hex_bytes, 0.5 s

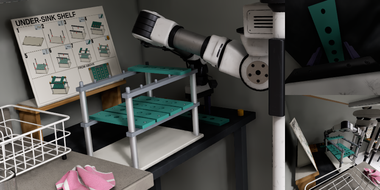R 176 527 1665, 0 100 0, -72 0 -69, 71. Base. Camera 1406, -2 25 97, 100 9 0

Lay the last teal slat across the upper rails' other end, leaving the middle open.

8018008007F77F5802911800800800
